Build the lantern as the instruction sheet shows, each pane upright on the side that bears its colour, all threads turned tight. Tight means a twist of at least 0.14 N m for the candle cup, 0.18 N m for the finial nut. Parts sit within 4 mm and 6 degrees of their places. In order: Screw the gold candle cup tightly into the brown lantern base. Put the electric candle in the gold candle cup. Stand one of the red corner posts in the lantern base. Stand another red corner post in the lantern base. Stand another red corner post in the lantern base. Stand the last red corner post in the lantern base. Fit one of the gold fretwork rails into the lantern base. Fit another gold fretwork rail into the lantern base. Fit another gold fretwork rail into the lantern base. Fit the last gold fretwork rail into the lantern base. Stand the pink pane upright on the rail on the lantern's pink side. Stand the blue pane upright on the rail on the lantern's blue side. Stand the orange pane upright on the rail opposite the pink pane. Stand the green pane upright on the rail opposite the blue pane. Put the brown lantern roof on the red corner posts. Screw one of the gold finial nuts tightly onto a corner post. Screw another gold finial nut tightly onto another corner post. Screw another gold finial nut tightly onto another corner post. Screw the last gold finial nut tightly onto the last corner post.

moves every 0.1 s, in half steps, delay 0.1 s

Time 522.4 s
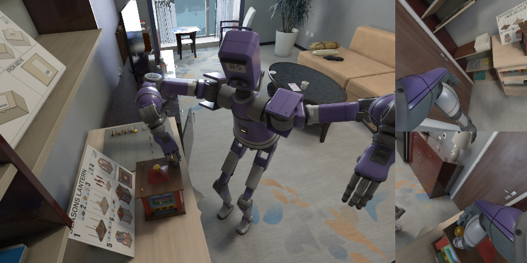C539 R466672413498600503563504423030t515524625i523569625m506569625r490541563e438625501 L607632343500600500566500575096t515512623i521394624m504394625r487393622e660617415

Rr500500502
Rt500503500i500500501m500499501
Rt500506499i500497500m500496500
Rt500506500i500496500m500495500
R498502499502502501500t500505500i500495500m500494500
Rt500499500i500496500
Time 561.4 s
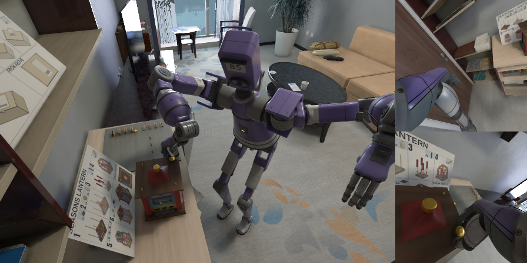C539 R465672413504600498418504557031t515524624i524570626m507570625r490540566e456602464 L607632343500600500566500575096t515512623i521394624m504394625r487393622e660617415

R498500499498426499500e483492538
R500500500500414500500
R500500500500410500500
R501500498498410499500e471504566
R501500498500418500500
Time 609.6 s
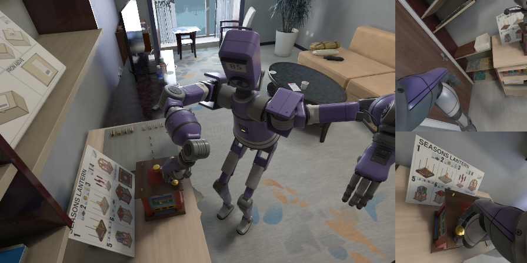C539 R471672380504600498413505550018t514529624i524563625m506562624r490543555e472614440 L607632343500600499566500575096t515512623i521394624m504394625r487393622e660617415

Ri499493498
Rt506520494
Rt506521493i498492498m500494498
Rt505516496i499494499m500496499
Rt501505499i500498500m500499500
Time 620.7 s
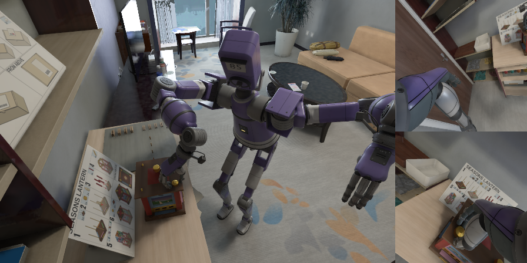C539 R471672380504600501405504470031t515523625i524569626m506570625r490540566e460609454 L607632343500600500566500575096t515512623i521394624m504394625r487393622e660617415

Rt501504500i500497500m500497500
Rt500506500i500494500m500492500
Rt500506500m500495500
Rt500501500i500494500m500495500
R500500500500502500500t500503499i500499500m500499500
Rt501517495i499493498m500493497r500501499
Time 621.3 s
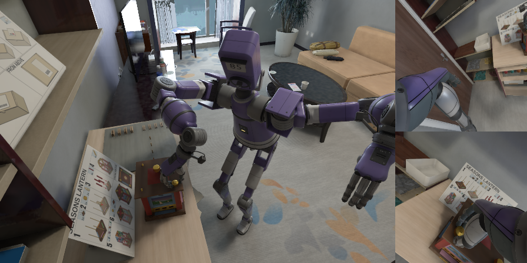C539 R471672380504600501404504471022t515526625i524563626m506563626r490540566e460609453 L607632343500600500566500575096t515512623i521394624m504394625r487393622e660617415

Rt503531488i498487495m499487494r500500497
R500500500500502500500t505539483i497482493m499483492
R498500499500506500500t504537483m499483492r500500497
R497500501500522500500t503537483i497482493m500482491r500500497e512496490
R496500503500540500500t502535484i498483493m500483492
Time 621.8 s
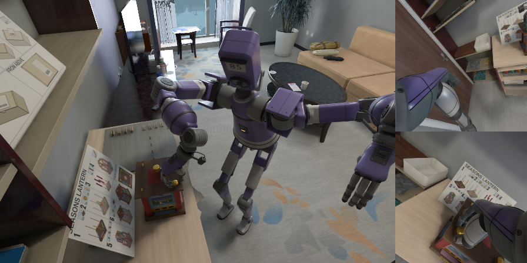C539 R471672380504600501403504477016t517530624i523561625m506562625r490540562e461609452 L607632343500600500566500575096t515512623i521394624m504394625r487393622e660617415

R496500503500558500500t501533486i498485494r500500497
R498500504500568500500t502531487i497488495m498485493e539506459
R498500504500574500500t504529489i497491496m498486494r500501497
R499500506503572499500t507526490i498493497m498486494
R499500506503564499500t510524492i498493498m499487495r500501498
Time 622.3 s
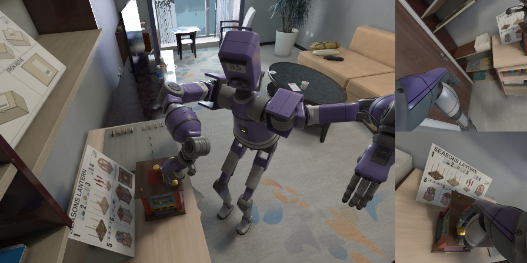C539 R471672380504600498406505535016t508531623i524560624m506564625r490541558e470612442 L607633342500600500566500575096t515512623i521394624m504394625r487393622e660617415

R499500506500552500500t512522492m500486494r500501498
R501500507500532500500t514522493
R499500502500514500500t514522493i498490496m500488495r500501499
Rm499489495r500501499
Rt513522493
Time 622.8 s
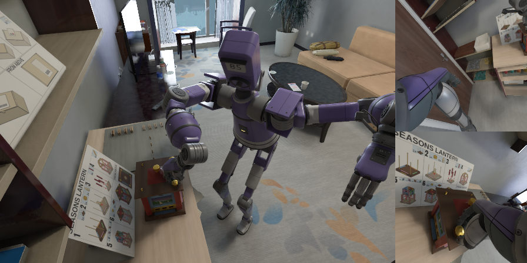C539 R471672381504600498417505556016t509530624i524561625m506562625r490543556e473614439 L607632343500600500566500575096t515512623i521394624m504394625r487393622e660617415

Rt511517496i498493498m499492497
Rt504506499i499497499m500497499
Rt500499500i500501500m501501500r500499501
Rt500499500i500501500m501501500
Rt501498500i500502500m500502500
Rt501498500i500502500m500502500
Rt502495500i500506500m500506500r500500501
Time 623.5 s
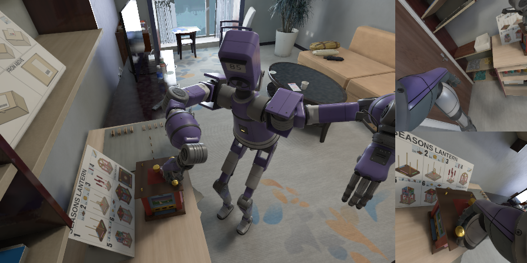C539 R471672380504600498418505557021t508527624i524563625m507564625r490542556e473614439 L607632343500600500566500575096t515512623i521394624m504394625r487393622e660617415

Rt504495500m500506500r500499505
Rt505497500m500504500r500498506
Rt504500500i499503500r500498506
Rr500500505
hold
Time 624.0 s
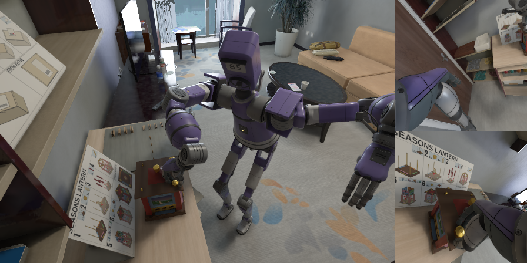C539 R471672380504600498418505557031t514523624i524569625m507570625r490540563e473614439 L607632343500600500566500575096t515512623i521394624m504394625r487393622e660617415

Rt501500500i500502501r500500502
Rr500500501
Rr500500501
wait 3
R500500500500494500500
R500500500500472500500
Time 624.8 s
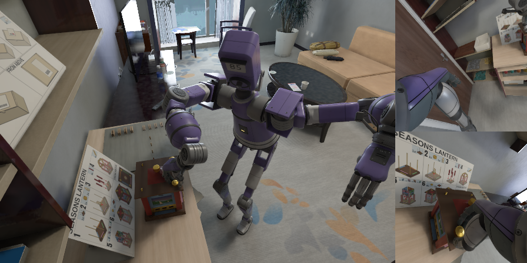C539 R471672380504600498417504555031t515524624i523570626m507570625r490540566e473614439 L607632343500600500566500575096t515512623i521394624m504394625r487393622e660617415

R498502499500448500500e478476527
R498502499500426500500
R501502498500414500500i501500500
R501502498501406498500
R501502498499408497500e448490559
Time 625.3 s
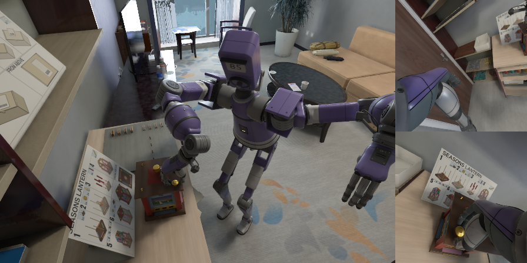C539 R471672380504600501400504493032t515524624i524571626m507570625r490540566e464609449 L607632343500600500566500575096t515512623i521394624m504394625r487393622e660617415

R501502498499416497500
R501502498500432500500
R500500500500460500500i500499500
hold
hold
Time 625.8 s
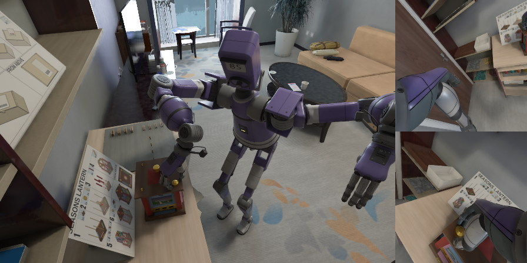C539 R471672380503600503416504446031t515524624i524570626m507570625r490540566e456609459 L607632343500600500566500575096t515512623i521394624m504394625r487393622e660617415

Rt500502501i500496500m500498501
Rt500507501i500494500m500492501
R498502499t500510500i500494500m500495500
R499502497500502500500t500506500i500494500m500494500
Rt501507498i499496499m499496498
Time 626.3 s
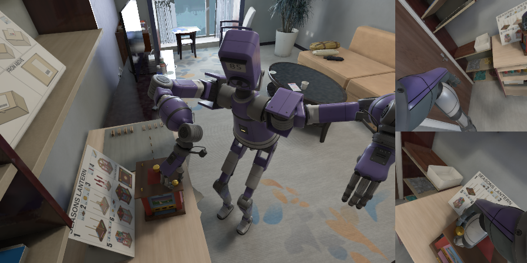C539 R471672380504600502415504447021t514528625i524564626m507564626r490540566e456609458 L607632343500600500566500575096t515512623i521394624m504394625r487393622e660617415

R498500499500502500500t503522493i498491497m499489496r500500498
Rt505534485i497485494m499484492r500500497
R500500500500504500500
R498500499500518500500i498485494r500500497
R498500499500534500500t504532487m499486494r500500497
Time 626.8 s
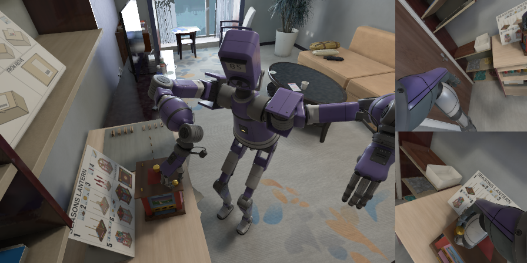C539 R471672380504600502412505452017t514530624i524562625m507562625r490540563e457609457 L607632343500600500566500575096t515512623i521394624m504394625r487393622e660617415

R498500499500548500500t505531488i498486495e529492470
R498500499500556500500t506530488m499487494r500500497
R497498501500560500500t509529489i497489496
R499500502500558500500t511527491i497491497m499487495r500501497
R499500502500552500500t513525491m499488495
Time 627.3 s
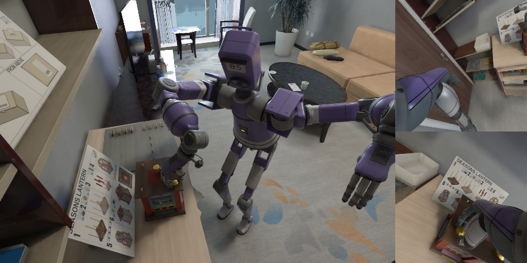C539 R471672380505600500400505498016t507530624i524560624m507562625r490541559e464610449 L607632343500600500566500575096t515512623i521394624m504394625r487393622e660617415

R500500500502544501500t514525492i498492497r500501498
R499500497502526501500t515523492i498490497m500491496r500501498
R499500497t516522493
Rm500492497r500501499
Rt517521493
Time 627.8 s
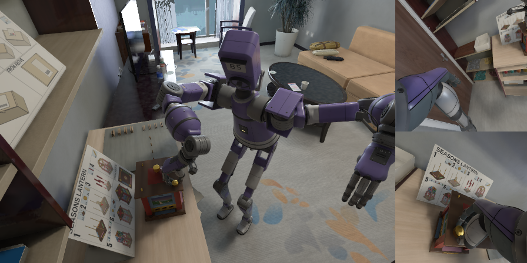C539 R471672381504600500402504518015t508531624i524563625m506559624r490542556e467611445 L607632343500600499566501575096t515512623i521394624m504394625r487393622e660617415

R498500495498502499500m499494497
R499500493498512499500t516521493m499495498
R499500493498522499500
R499500493500528500500m500496498e519502485
R498500495500526500500
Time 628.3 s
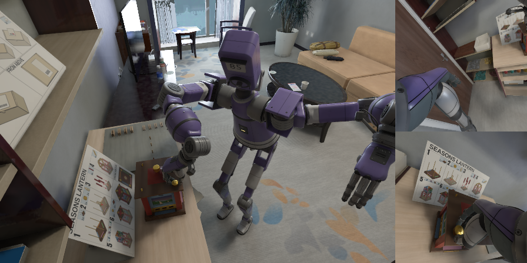C539 R472672381504600499405504531017t516529624i524563626m505560625r490543556e469612443 L607632343500600500566500575096t515512623i521394624m504394625r487393622e660617415

R497500496500516500500t508523492i498487496m500493497
Rt508524491i498487495
Rt508525491m500491496
Rt508525491i497487495
R497500496498502499500t508526490i497486495
R497500496498512499500t508527490
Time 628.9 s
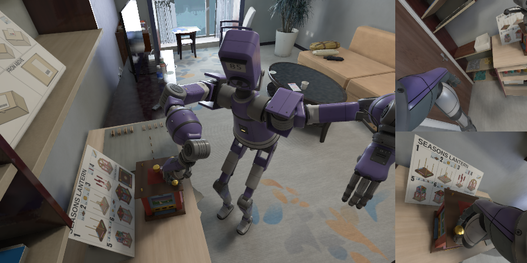C539 R472672381504600498408504538017t515530624i524563625m506561624r490543556e470612442 L607632343500600500566500575096t515512623i521394624m504394625r487393622e660617415

R497500496500522500500m500490496
R496500498500528500500
R496500498500528500500
R496500498500518500500
hold
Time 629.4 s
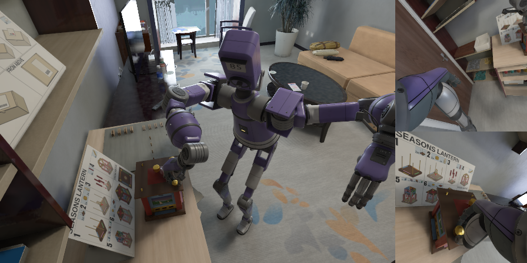C539 R471672380504600498417504556017t512530624i524562625m506562625r490543556e473614439 L607632343500600500566500575096t515512623i521394624m504394625r487393622e660617415

hold
Rt509520494i498491497m500492497
Rt503507499i499497499m500497499
Rt500499500i500501500m500501500
Rt500499500
Rt501499500i500502500m500502500
Rt501499500i500503500m500503500
Rt502496500i500506500m500506500r500499502
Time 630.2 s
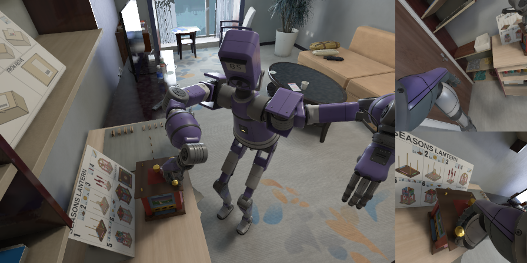C539 R471672380504600498418504556022t511526625i524564625m506564625r490543556e473614439 L607632343500600500566500575096t515512623i521394624m504394625r487393622e660617415

Rt504496499m500506500r500499505
Rr500499505
Rt502500500r500499506
Ri500501500r500499505
Rr500499504
